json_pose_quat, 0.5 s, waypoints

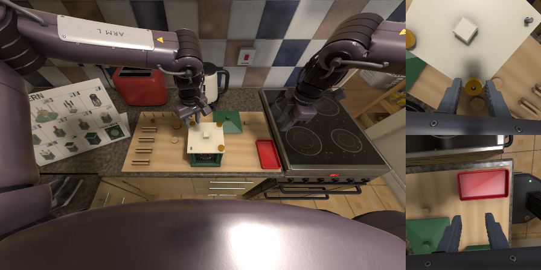R 434 -298 224, 0 0 -100, -100 0 0, 34. L 463 41 192, 0 0 -100, -53 85 0, 34. Base. Head 0 57. Camera 126 -2 628, 54 0 -84, 0 -100 0
{"right": {"position": [0.434, -0.298, 0.224], "rotation": [0.000, -0.709, 0.706, 0.002], "gripper": 0.034}, "left": {"position": [0.463, 0.041, 0.192], "rotation": [0.002, 0.277, -0.961, -0.001], "gripper": 0.034}, "base": [0.000, 0.000, 0.000], "head": [0.001, 0.999]}

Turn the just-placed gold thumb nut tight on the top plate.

{"left": {"position": [0.463, 0.042, 0.191], "rotation": [0.002, 0.727, -0.687, -0.001]}, "head": [0.004, 0.998]}
